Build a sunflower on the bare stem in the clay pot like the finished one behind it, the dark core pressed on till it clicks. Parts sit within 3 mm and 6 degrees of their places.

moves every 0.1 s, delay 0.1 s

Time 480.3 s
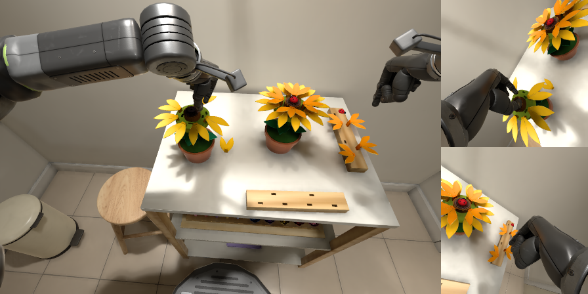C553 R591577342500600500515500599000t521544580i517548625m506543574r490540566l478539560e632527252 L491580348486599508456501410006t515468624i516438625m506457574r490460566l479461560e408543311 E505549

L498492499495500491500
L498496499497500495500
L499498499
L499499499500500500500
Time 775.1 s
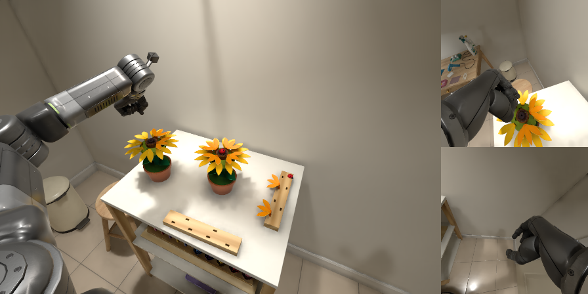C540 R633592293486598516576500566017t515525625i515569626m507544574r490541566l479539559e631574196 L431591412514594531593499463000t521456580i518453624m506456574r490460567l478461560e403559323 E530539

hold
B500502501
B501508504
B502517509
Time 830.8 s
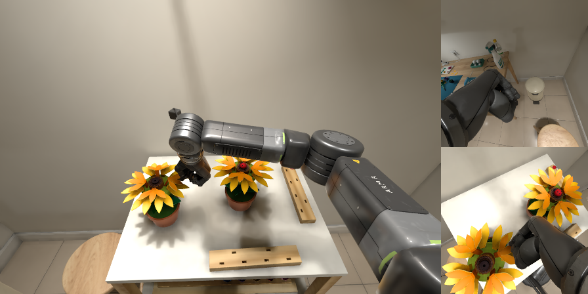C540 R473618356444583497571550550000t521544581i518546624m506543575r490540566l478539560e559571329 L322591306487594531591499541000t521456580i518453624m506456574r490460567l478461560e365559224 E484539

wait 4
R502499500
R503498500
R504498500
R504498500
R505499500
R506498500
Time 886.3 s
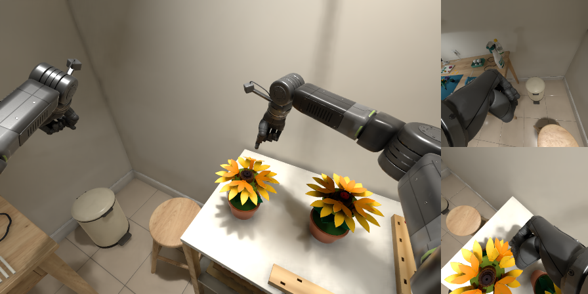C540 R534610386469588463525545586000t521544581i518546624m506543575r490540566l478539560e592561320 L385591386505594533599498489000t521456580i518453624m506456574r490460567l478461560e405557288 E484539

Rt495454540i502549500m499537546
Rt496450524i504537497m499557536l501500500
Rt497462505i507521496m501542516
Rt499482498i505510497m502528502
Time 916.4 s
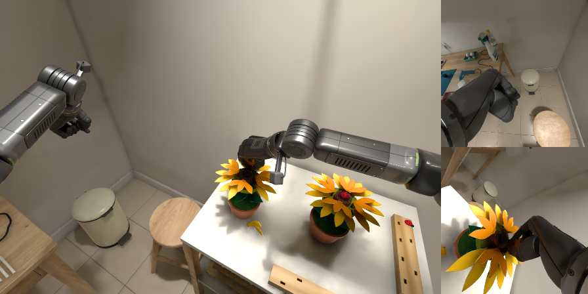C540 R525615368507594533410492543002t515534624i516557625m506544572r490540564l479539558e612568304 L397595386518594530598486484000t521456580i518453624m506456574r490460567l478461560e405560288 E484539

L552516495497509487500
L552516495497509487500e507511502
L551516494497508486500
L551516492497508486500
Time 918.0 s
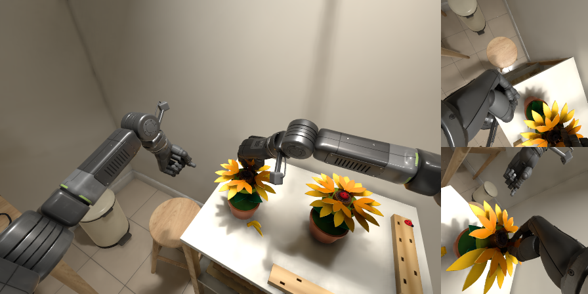C540 R525615368507594533410492543002t515534624i516557625m506544572r490540564l479539558e611568304 L480618370582557497551424460000t521456580i518453624m506456574r490460567l478461560e422586289 E484539

L506500496
L503499497
L501499498
hold
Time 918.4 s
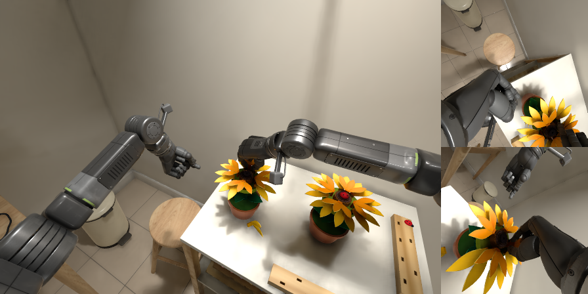C540 R525615368507594533410492543002t515534624i516557625m506544572r490540564l479539558e611568304 L483618369583555497550423460000t521456580i518453624m506456574r490460567l478461560e423587289 E484539

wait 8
L498499498
hold
L498499498
hold
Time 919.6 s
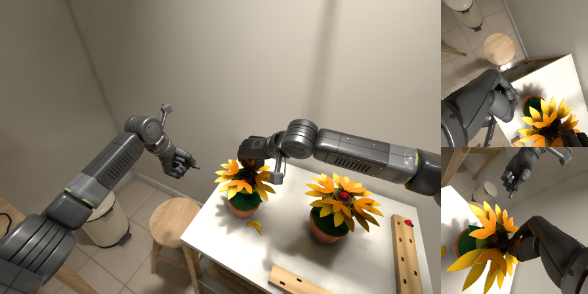C540 R525615368507594533410492543002t515534624i516557625m506544572r490540564l479539558e611568304 L482618369583555497550423460000t521456580i518453624m506456574r490460567l478461560e423588289 E484539

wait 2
R499499498502500499500
R499499497503501499500
R499500497
hold
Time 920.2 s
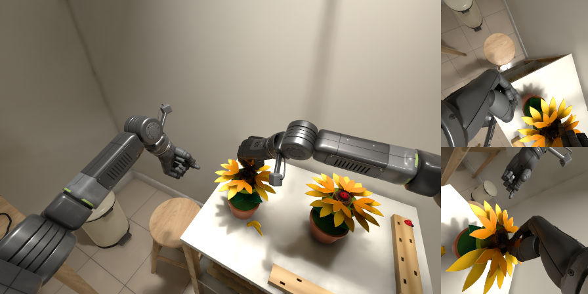C540 R524615367508593535410491543002t515534624i516557625m506544572r490540564l479539558e611568304 L482618369583555497550423460000t521456580i518453624m506456574r490460567l478461560e422588289 E484539

R500500499
hold
R499500499
R499500499
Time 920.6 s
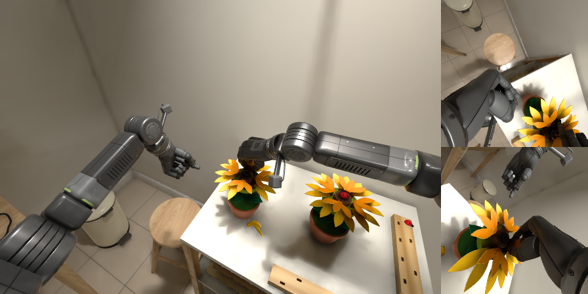C540 R525616367508593535410491543002t515534624i516557625m506544572r490540564l479539558e612569304 L482618369583555497550423460000t521456580i518453624m506456574r490460567l478461560e422588289 E484539

hold
R499500499
hold
hold
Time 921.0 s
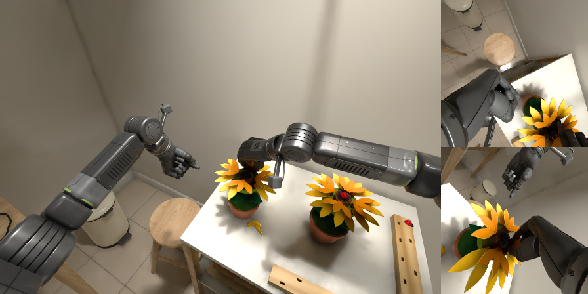C540 R525616367508593535410491543002t515534624i516557625m506544572r490540564l479539558e611569304 L482618369583555497550423460000t521456580i518453624m506456574r490460567l478461560e422588289 E484539

R500499498
Rt501502500i500499500
Rt500501500
R499499499t500499500i500501500
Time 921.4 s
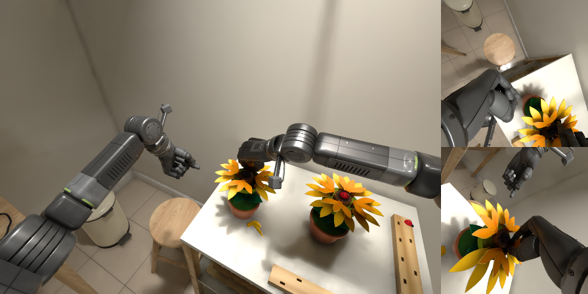C540 R525616367508593535410491543002t515534624i516558625m506544572r490540564l479539558e612569304 L482618369583555497550423460000t521456580i518453624m506456574r490460567l478461560e422588289 E484539

Rt500498500
Ri500502500
hold
Rt500498500i499503500m500500501
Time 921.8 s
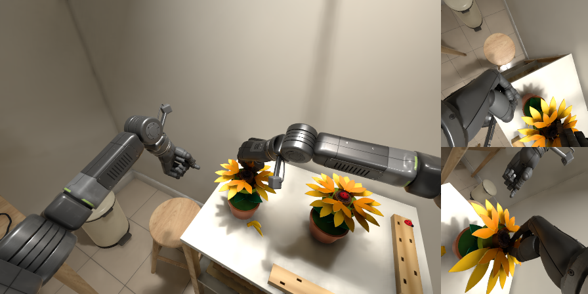C540 R525616367508593535410491543004t515532624i516559625m506544572r490540564l479539558e611569304 L482618369583555497550423460000t521456580i518453624m506456574r490460567l478461560e422588289 E484539

Ri499504500r500500501l500500501
R499498498m500500502
Rr500500501
Rt500498500i500502500r500500501l500500501
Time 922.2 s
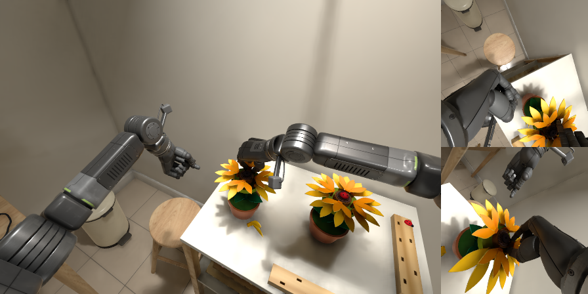C540 R525616367508593535410491543008t515530624i515562626m506544573r490540565l479539558e611569304 L482618369583555497550423460000t521456580i518453624m506456574r490460567l478461560e422588289 E484539

Ri500502500
Ri500502500
hold
R500498498t501499500i500502500
R499497498
R499495498t500499500
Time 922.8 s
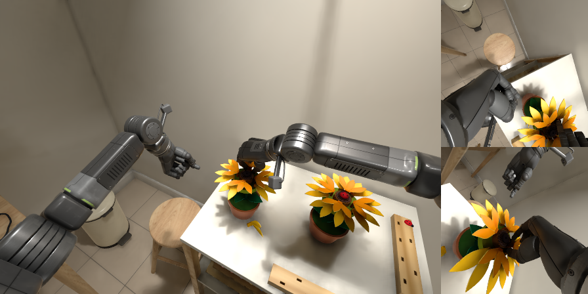C540 R525616367508593535410491543011t515528624i515565625m506544574r490540566l479539559e612569304 L482618369583555497550423460000t521456580i518453624m506456574r490460567l478461560e422588289 E484539

R498493498
R499491497
R499488497
R499485497
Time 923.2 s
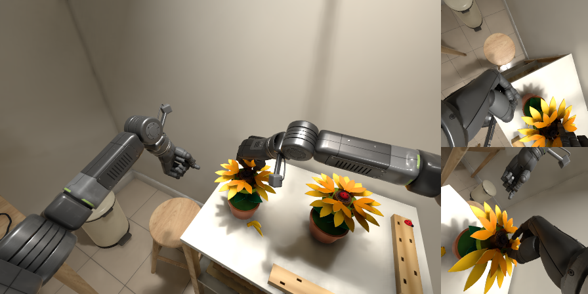C540 R524614367508593535410491543012t515528624i515566626m506544574r490540566l479539559e612568304 L482618369583555497550423460000t521456580i518453624m506456574r490460567l478461560e422588289 E484539

R498484497
R498485497
R499490498
hold
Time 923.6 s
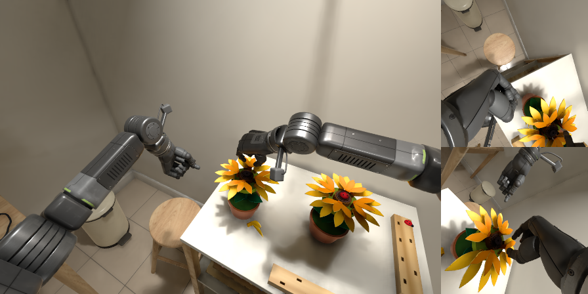C540 R524608366508593535410491543012t515528624i515566626m506544574r490540566l479539559e612567304 L482618369583555497550423460000t521456580i518453624m506456574r490460567l478461560e422588289 E484539

hold
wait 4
Rt504501500i500503500m500499501
Rt527513498i500518501m499502517r500499505l500500501
Rt546532485i502552491m497527544r498509535l500499513
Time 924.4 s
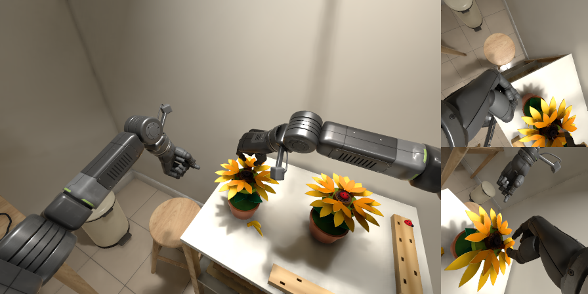C540 R524608366508593535410491543012t518528624i515568626m506543575r490540566l479539559e612566304 L482618369583555497550423460000t521456580i518453624m506456574r490460567l478461560e422588289 E484539

Rt546550469i505564479m496579544r494551554l493521540
Rt521557457i510551475m498598514r493595531l481564537
Rt496546463i509525483m501581481r495588500l480581510
Rt491526478i506509492m502538477r498550482l488557489
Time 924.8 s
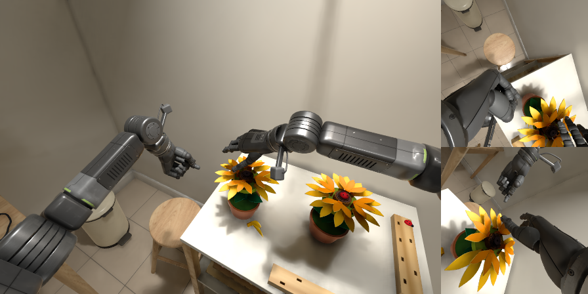C540 R524608366508593535410491543033t570585589i523635605m503630620r484610620l466579605e612566304 L482618369583555497550423460000t521456580i518453624m506456574r490460567l478461560e422588289 E484539

Rt495508493i501499501m501511490l498516491
Rt499493506i494478517m500482513r500494504l501502498
Rt493478513i491444527m499427519r502457516l502484509
Rt481465512i492422520m501399486r505415497l510443506
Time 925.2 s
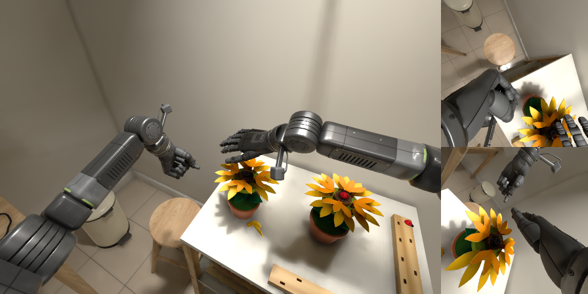C540 R524608366508593535410491543021t561597580i522626613m504640614r483632609l460615592e612566304 L482618369583555497550423460000t521456580i518453624m506456574r490460567l478461560e422588289 E484539

Rt468458501i498433505m503419456r506417460l516427478
Rt470464493i501462497m502465455r505450451l513445460
Rt481478493i501484496l509481464
Rt490489498i500496499m500499493l503498484
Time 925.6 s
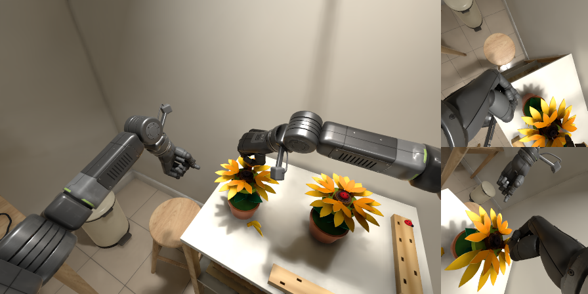C540 R524608366508593535410491543000t528550584i517551626m506544579r490541575l476539569e612566304 L482618369583555497550423460000t521456580i518453624m506456574r490460567l478461560e422588289 E484539

Rt497498498r500500494
R500500501498499499500t498498498l500500498e499496502
R502502505493498498500t499499498r500500496
R504503508491498498500
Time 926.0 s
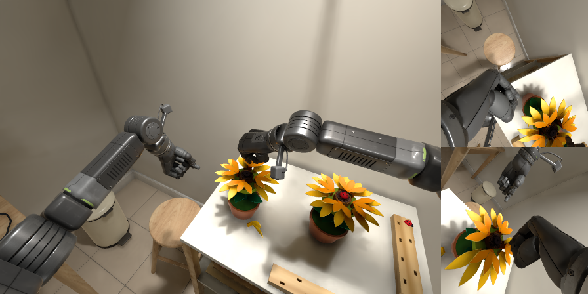C540 R524608367508594533410493542000t522545581i517548625m506543575r490540567l477538560e612566305 L482618369583555497550423460000t521456580i518453624m506456574r490460567l478461560e422588289 E484539

R505505508492499499500
R504505506496499500500
R502507502
R500507499
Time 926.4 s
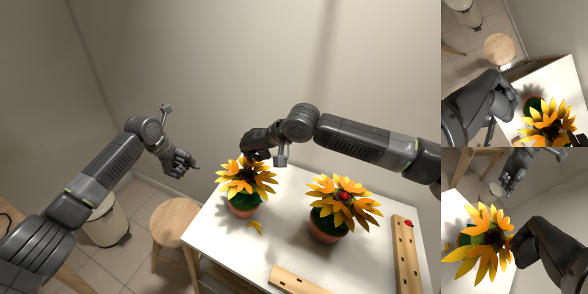C540 R527611369509597525409498541000t521544580i517548625m506543575r490540566l477538560e610565306 L482619369583555497550423460000t521456580i518453624m506456574r490460567l478461560e423588289 E484539

R499505498
R499503498
hold
R499501498
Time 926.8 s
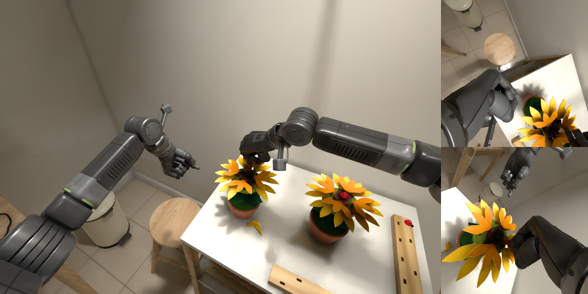C540 R526613369509597525409498541000t521544580i517548625m506543575r490540566l477538560e610566306 L482619369583555497550423460000t521456580i518453624m506456574r490460567l478461560e422588289 E484539

hold
R499500498i500499500
R499500498
R499500497
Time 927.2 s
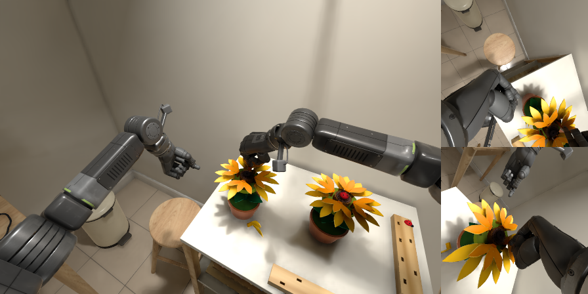C540 R526614369509596525409498541000t521544580i517548625m506543575r490540566l477538560e610566306 L482619369583555497550423460000t521456580i518453624m506456574r490460567l478461560e422588289 E484539

hold
R499499498
R498500498
hold
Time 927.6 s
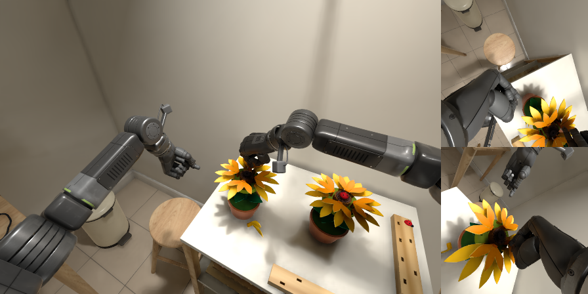C540 R526614369509596525409498541000t521544580i517547624m506543575r490540566l477538560e610567306 L482619369583555497550423460000t521456580i518453624m506456574r490460567l478461560e422588289 E484539

R499499498
hold
R500497499
R499495499
R499492499
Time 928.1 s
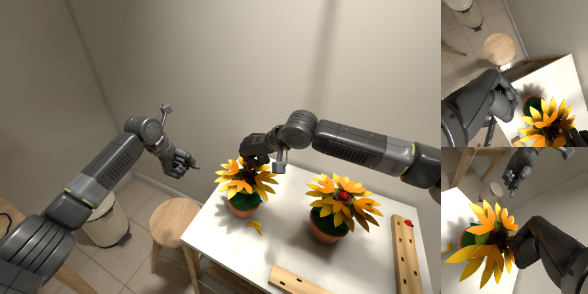C540 R526614368509597525409498541000t521544580i517547624m506543575r490540566l477538560e610567306 L482619369583555497550423460000t521456580i518453624m506456574r490460567l478461560e422588289 E484539

R499489498
R499486498
R499484499
R499483499
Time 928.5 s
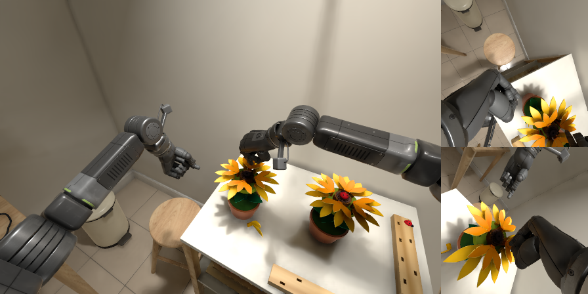C540 R526611368509596525409498541000t521544580i517547624m506543575r490540566l477538560e610566306 L482619369583555497550423460000t521456580i518453624m506456574r490460567l478461560e422588289 E484539

R499486498
R499492498
hold
R500498499
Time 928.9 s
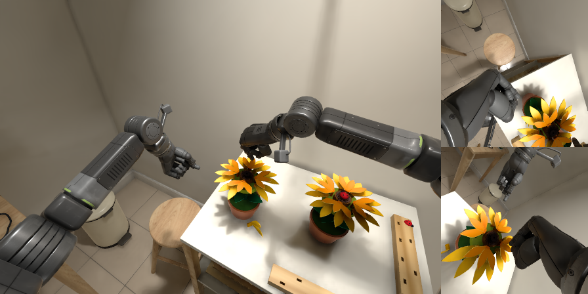C540 R526606368509596525409498541000t521544580i517547624m506543575r490540566l477538560e610564307 L482619369583555497550423460000t521456580i518453624m506456574r490460567l478461560e422588289 E484539

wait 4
Rt500500502i500504501
Rt499499516i498518504
Rt497482538i497536505
Rt495454541i498546501l501501500
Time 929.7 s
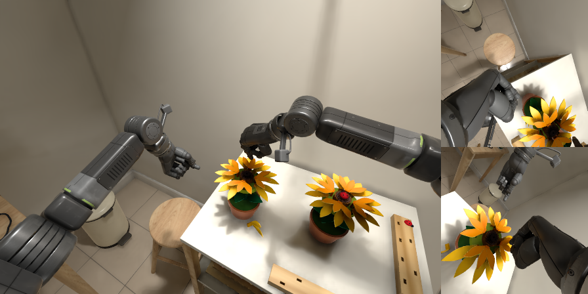C540 R526606368509596525409498541000t521544590i517555627m506543575r490540566l477538560e610564307 L482619369583555497550423460000t521456580i518453624m506456574r490460567l478461560e422588289 E484539

Rt495449526i499541497
Rt497462506i500528495
Rt499483498l501500500
Rt500493498
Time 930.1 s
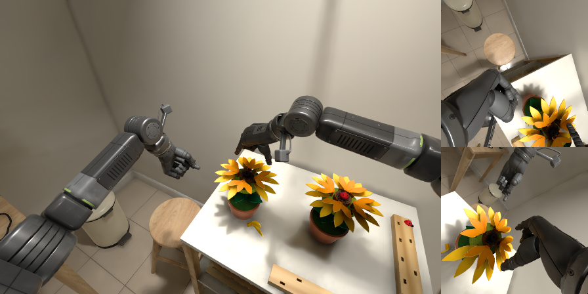C540 R526606368509596525409498541066t515492624i515602625m506543575r490540566l478539560e610564307 L482619369583555497550423460000t521456580i518453624m506456574r490460567l478461560e422588289 E484539

hold
hold
Lt500499502i499497501
Lt500501515i498484504
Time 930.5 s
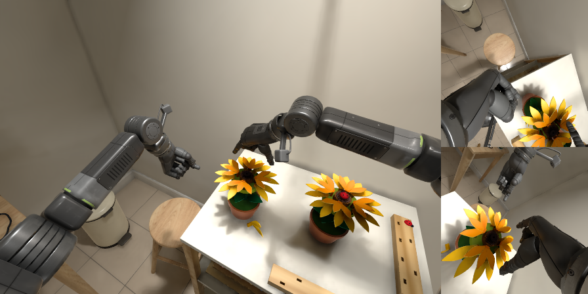C540 R526606368509596525409498541072t515488623i515606624m506543575r490540566l479539560e610564307 L482619369583555497550423460000t521456580i518452624m506456574r490460567l478461560e422588289 E484539

Lt497516537i497464504
Lt495545541i498453500
Lt496550527i500458496l501500500
Lt497540506
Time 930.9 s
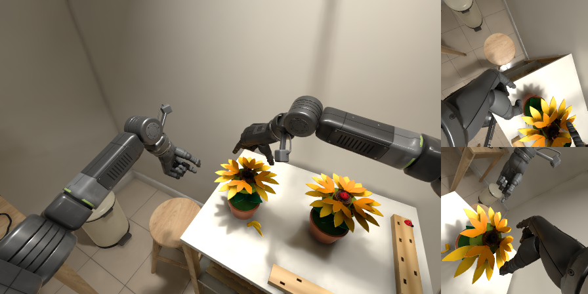C540 R526606368509596525409498541072t515488623i515606624m506543575r490540566l479539560e610564307 L482619369583555497550423460034t517483623i515411628m506456574r490460567l478461560e422588289 E484539

hold
Lt499508498
hold
hold
Rt500509502i500491502 L495498495503507502500t500492501i499504501
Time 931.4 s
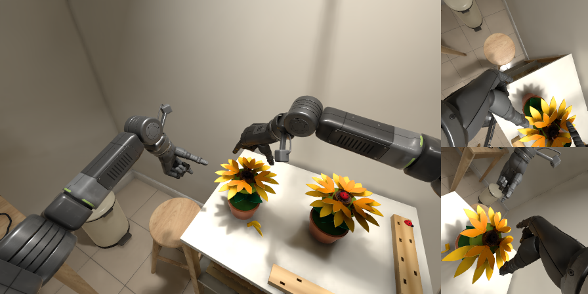C540 R526606368509596525409498541072t515488623i515606624m506543575r490540566l479539560e610564307 L482619369583555497550423460071t515512623i516397625m506456574r490460567l479461560e422588289 E484539

Rt500514502i500486502 L491498490507514503500t500488502i499509501
Rt500515501i500484501 L486499485509518504500t500488501i499512501
Rt499511500i500488500 L485501481510519503500t500488500i500507499
Rt499510500i500489500 L485501480510519503500t500490499
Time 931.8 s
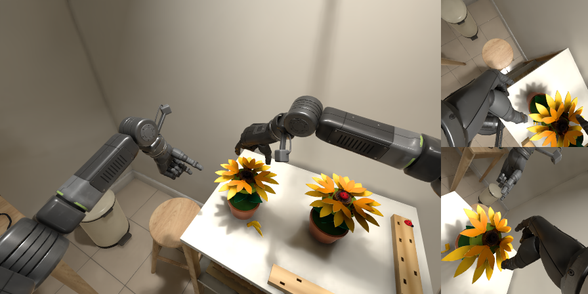C540 R526606368509597525409498541052t516501625i515592626m506543575r490540566l479539560e610564306 L479619366580559489545428447055t515501625i515407627m506457574r490460567l479461560e418589287 E484539

Rt500512500i500488500 L488501480510518503500t500489500i500505499
Rt500511500i500488500 L491501481510517503500t500495500i500510500e481503488
Rt500509500i500488500 L493502481510517503500t500495500i500505500
Rt500509500i500488500 L493502481511517503500t500497500i500504500
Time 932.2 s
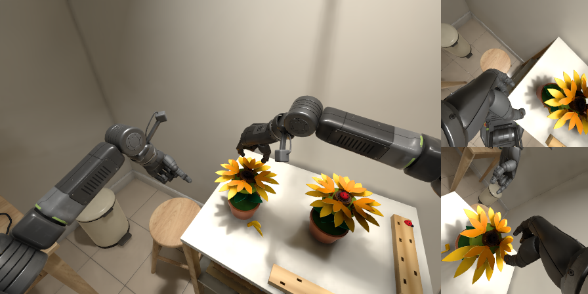C540 R526606368509596525409498541031t515514625i515577626m506543575r490540566l479539560e610564307 L474620358573565478532439427038t515489624i515415626m506457574r490460567l479461560e410591281 E484539

Rt500509500i500488500 L495502479512517503500t500499500r500500499
Rt500510500i500494500 L497503478512516504500m500500499r500499498l500499499
Rt500505499 L499503478512516504500m501500500r500499500
Ri500496499m500500499r500500499l500500499 L501504478512516503500t500499500i500502500m500500499r500500499
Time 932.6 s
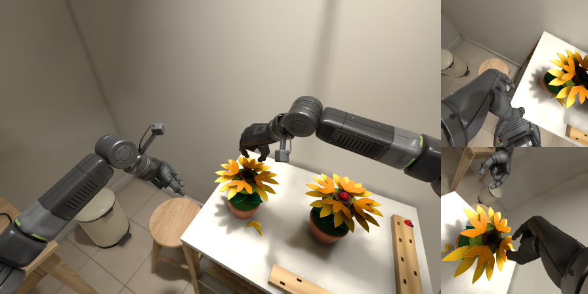C540 R526606369509596525409498541014t515525625i515564626m506543575r490540566l479539560e610564307 L472621350563573473516454413035t515487624i515419626m506456574r490460566l479461560e404594276 E484539

Rt500502500i500497500m500501500r500501500l501500500 L503504479512516503500m500500501r500500501l500500501
R499499499t500504500i500498500l501500500 L505505479513515504500t500498500m500500499r499500500l501500500
Rr500500501 L507505479513515504500t500499500m500500501r500500501l500500501
Rt500502499i500498499 L509506479513515504500
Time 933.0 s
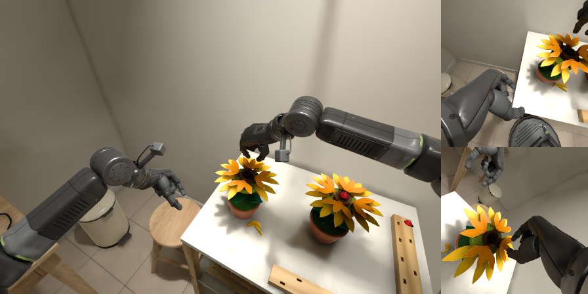C540 R526606369509596525409498541009t515529624i515561626m506544574r490540566l479539560e610564307 L473624342553581473497470405033t515486624i515420626m506457574r490460566l479461559e399597270 E484539

Rt500501500m500500498r500500499l500500499 L511506480513515504500
Rt500502500i500501500m500499500r500500499l499500500 L512506481513514504500
Rr500500501 L513505482514514504500
Rm500500501r500500501 L515506482514514504500
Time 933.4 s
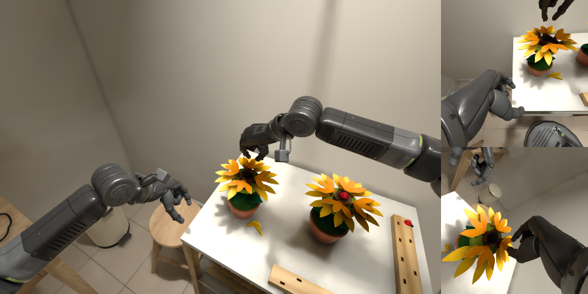C540 R526606369509596525409498541006t515531624i516560625m506544574r490540565l479539559e610564307 L477627334543588479479487403032t515486624i515421626m506457575r490460566l478461560e397600265 E484539

Rl501500500 L516506483515514504500
L517507484515514505500
L518507485515513505500
L520507487514513506500
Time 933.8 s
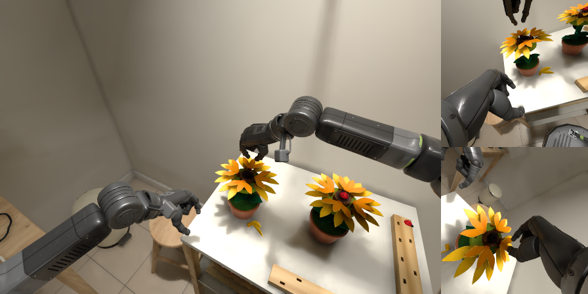C540 R526606369509596525409498541005t515533624i516561625m506544575r490540566l479539560e610564307 L483630328534594491460505409032t515486624i515421626m506457575r490460566l478461560e396602262 E484539

L520506488514513506500
L521506489515512506500
L520507489515512506500
L521507490515512507500
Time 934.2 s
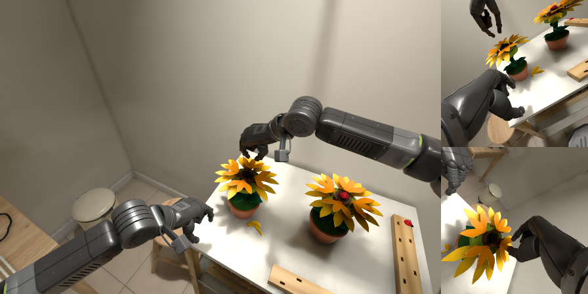C540 R526606369509596525409498541005t515533624i516561625m506544575r490540566l479539560e610564307 L491633324525597505443519420032t515486624i515421626m506457575r490460566l478461560e399605261 E484539

L521507492515512508500e510505506
L522507494515511508500e512505507
R499498498499500500500 L523507495515511508500
R498497497498500501500 L523507496515511508500
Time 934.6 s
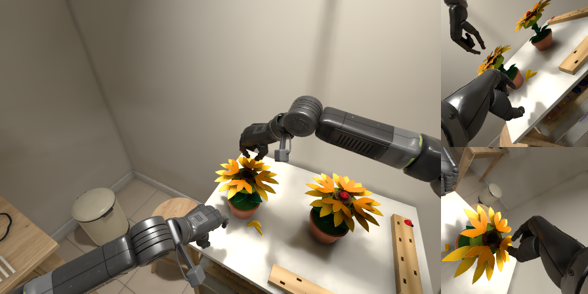C540 R526606369509597525409498541005t515533624i516561625m506544575r490540566l479539560e610564307 L500636322517596522429527435032t515486624i515421626m506457575r490460566l478461560e403608263 E484539

R497497495496500502500 L522508496515511509500
R495496492492500504500 L521508498514511509500
R493496488489500506500 L522508500514511510500
R492498486487501507500 L522507502514511510500
